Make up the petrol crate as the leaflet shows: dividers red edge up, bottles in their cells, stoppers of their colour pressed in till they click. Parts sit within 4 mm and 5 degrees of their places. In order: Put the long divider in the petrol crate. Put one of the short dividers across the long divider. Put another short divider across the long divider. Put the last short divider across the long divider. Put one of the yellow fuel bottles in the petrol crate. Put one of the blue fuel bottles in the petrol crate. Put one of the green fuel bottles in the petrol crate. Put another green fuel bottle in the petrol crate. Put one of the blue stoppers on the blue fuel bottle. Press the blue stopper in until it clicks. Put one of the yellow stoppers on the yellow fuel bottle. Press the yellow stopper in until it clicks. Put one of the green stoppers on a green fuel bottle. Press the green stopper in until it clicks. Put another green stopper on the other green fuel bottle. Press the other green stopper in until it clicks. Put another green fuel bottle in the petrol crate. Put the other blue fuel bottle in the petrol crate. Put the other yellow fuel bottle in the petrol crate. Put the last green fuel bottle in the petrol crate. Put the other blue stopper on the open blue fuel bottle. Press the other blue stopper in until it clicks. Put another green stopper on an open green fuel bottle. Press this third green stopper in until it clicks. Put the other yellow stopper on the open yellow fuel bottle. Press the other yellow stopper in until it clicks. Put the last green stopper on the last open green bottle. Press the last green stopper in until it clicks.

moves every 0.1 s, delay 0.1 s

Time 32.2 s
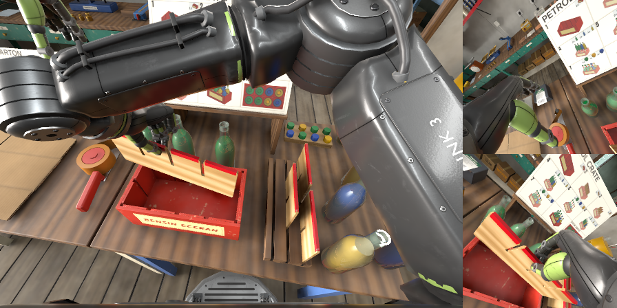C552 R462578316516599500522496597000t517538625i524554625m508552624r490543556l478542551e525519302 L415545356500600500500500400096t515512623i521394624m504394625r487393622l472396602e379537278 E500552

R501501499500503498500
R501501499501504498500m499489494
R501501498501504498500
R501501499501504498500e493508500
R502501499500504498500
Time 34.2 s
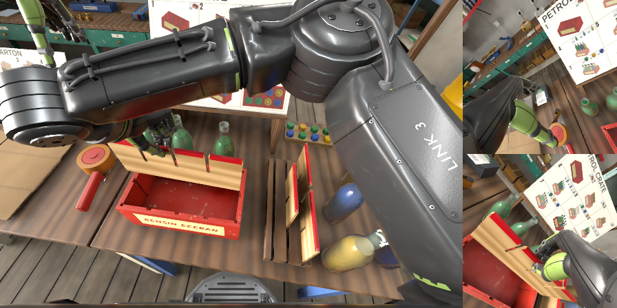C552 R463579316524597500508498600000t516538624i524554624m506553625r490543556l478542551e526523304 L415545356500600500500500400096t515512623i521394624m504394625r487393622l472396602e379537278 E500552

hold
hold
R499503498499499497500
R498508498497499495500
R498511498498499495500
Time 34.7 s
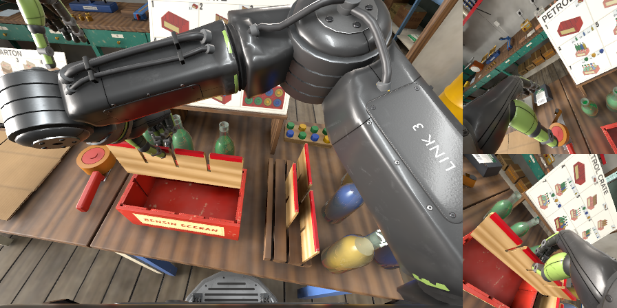C552 R462581316527596499507499600000t516538624i524555624m506553625r490543556l478542551e523524304 L415545356500600500500500400096t515512623i521394624m504394625r487393622l472396602e379537278 E500552

R499512499
R500507499500500499500
hold
hold
hold
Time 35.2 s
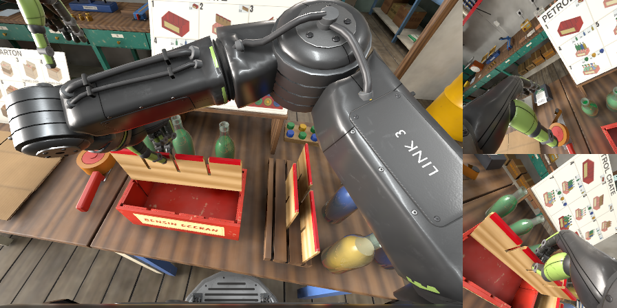C552 R462585316530595498506500600000t516538624i524555624m506553625r490543556l478542551e522526303 L415545356500600500500500400096t515512623i521394624m504394625r487393622l472396602e379537278 E500552

R501499499
R501500499
R501501499499501500500
R501502499
R501502498t499522491i498491497m500489494
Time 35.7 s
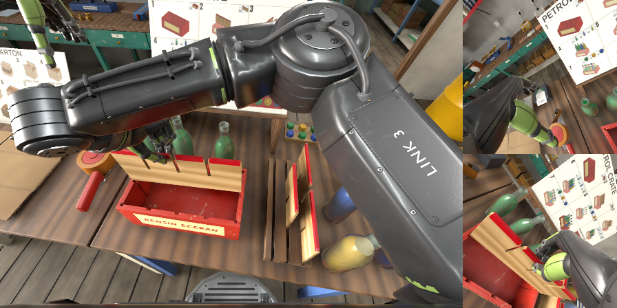C552 R462586316530595497507501600000t516538624i524555624m506553625r490543556l478542551e522527304 L415545356500600500500500400096t515512623i521394624m504394625r487393622l472396602e379537278 E500552

R501502498
R502503499
R502503499
R501502499
R500503499
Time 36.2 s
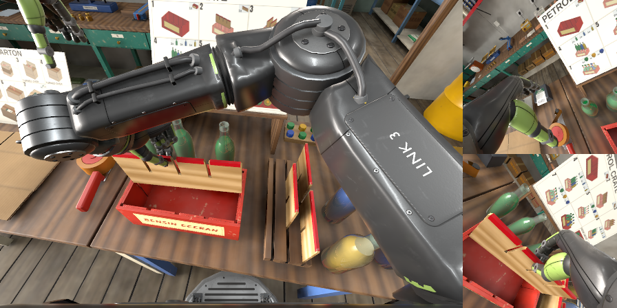C552 R462588316530595497507500600000t516538625i524554625m508553624r490543556l478542551e521528304 L415545356500600500500500400096t515512623i521394624m504394625r487393622l472396602e379537278 E500552

R499504499
R499504498
R498504498
R498506498500499501500
R499507498
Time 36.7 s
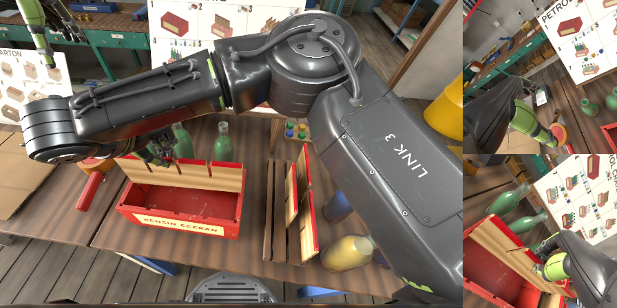C552 R461590317530595498507500600000t512538624i524554625m508553624r490543556l478542551e521529304 L415545356500600500500500400096t515512623i521394624m504394625r487393622l472396602e379537278 E500552

R501498499500500500500t505523491
hold
hold
R502499498500500500500
hold
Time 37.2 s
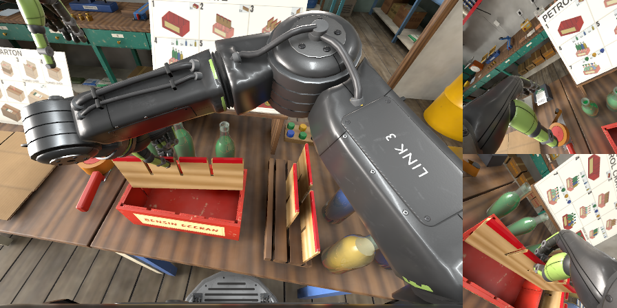C552 R462590316530595498507500600000t512538624i524554625m508554625r490543556l478542551e521529304 L415545356500600500500500400096t515512623i521394624m504394625r487393622l472396602e379537278 E500552

R501498499t506523491
R501497499
R501491499
R501484499
R501481499t507523490m497487493
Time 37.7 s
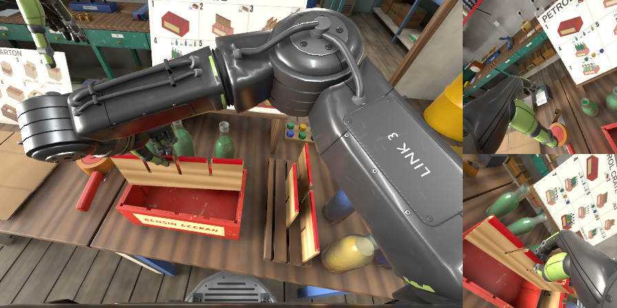C552 R462586316530595498507500600000t513539624i524554625m508554625r490543556l478542551e522527304 L415545356500600500500500400096t515512623i521394624m504394625r487393622l472396602e379537278 E500552

R502481499
R502486499501501500500
R501491499501503500500
R501494498501504501500
R501496498501504501500
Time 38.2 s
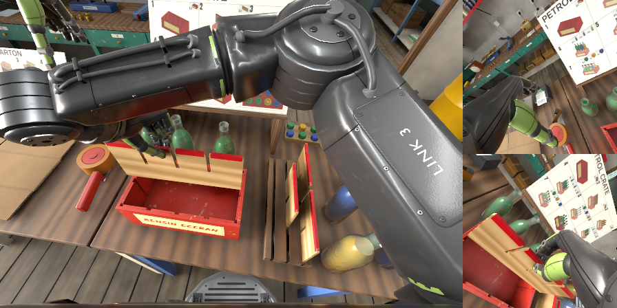C552 R462580316529596498511499599001t514539624i524555625m506554625r490543556l478542551e522525303 L415545356500600500500500400096t515512623i521394624m504394625r487393622l472396602e379537278 E500552

R501498499501503500500
R501499499501503500500
R502499498501504501500
R502498498501504501500
Rt507523491i497490496
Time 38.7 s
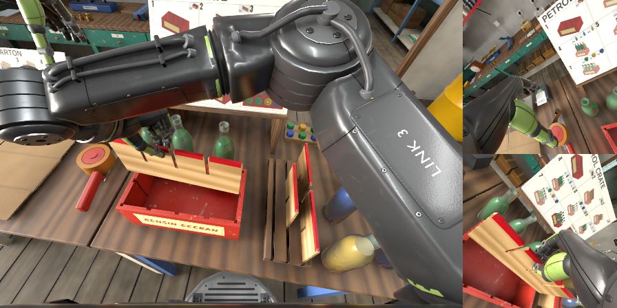C552 R462580316528596497518497598001t514539624i524555625m506554625r490543556l478542551e521525302 L415545356500600500500500400096t515512623i521394624m504394625r487393622l472396602e379537278 E500552

hold
hold
R500501499500498498500e497508501
R500503499500496497500e496518504
R500503499500496497500e497518504
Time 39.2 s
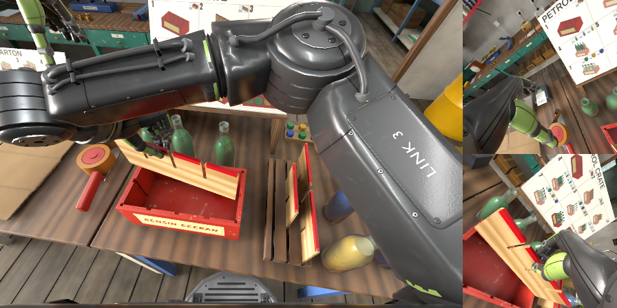C552 R462581316530595498515497599000t517539625i523555625m506553624r490543556l478542551e520528303 L415545356500600500500500400096t515512623i521394624m504394625r487393622l472396602e379537278 E500552

R501502499e498514503
R502500499500499499500e499509502
Re498503500
Rt502523490m499490494
hold
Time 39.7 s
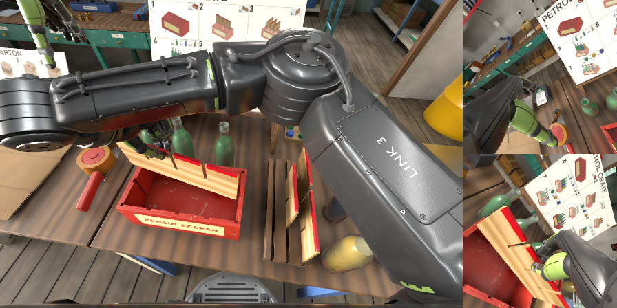C552 R462582316532595499512497599000t517539625i523556625m506552624r490543556l478542551e520532304 L415545356500600500500500400096t515512623i521394624m504394625r487393622l472396602e379537278 E500552

hold
R503499498 B500502500
R507499498 B501504501
R510499498 B501507503
R513499499500501500500e510495503 B501510504
